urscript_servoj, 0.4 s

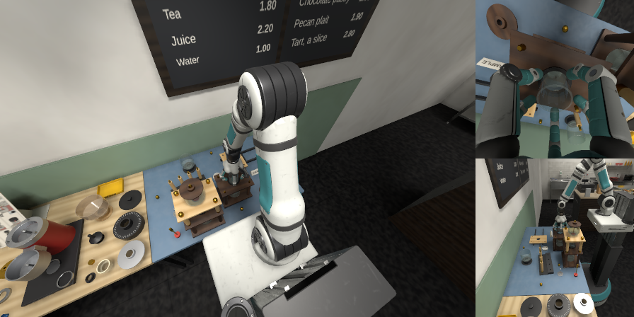R joints 3 21 132 0 27 -56, 441 -21 221, 0 0 -100, 60 80 0, 72, tips 0 -44 146, 42 -14 146, 26 35 146, -26 35 146, -42 -13 146. Torso joints 852. Base. Head -25 52. Camera 10 155 972, 56 -26 -79, -42 -91 0
servoj([0.0571, 0.3616, 2.3099, 0.0017, 0.4651, -0.9805])
rq_move(139)
set_thumb([0.000, -0.044, 0.146])
set_index([0.042, -0.014, 0.146])
set_middle([0.026, 0.035, 0.146])
set_ring([-0.026, 0.035, 0.146])
set_little([-0.042, -0.013, 0.146])
set_torso([0.852])
set_base([0.000, 0.000, 0.0000])
set_head([-0.4361, 0.9068])

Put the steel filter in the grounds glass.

servoj([0.0590, 0.2934, 2.3129, 0.0016, 0.5302, -0.9822])
set_thumb([0.000, -0.045, 0.146])
set_index([0.043, -0.014, 0.146])
set_middle([0.026, 0.036, 0.146])
set_ring([-0.026, 0.036, 0.146])
set_little([-0.043, -0.014, 0.146])
set_base([0.000, 0.000, -0.0001])
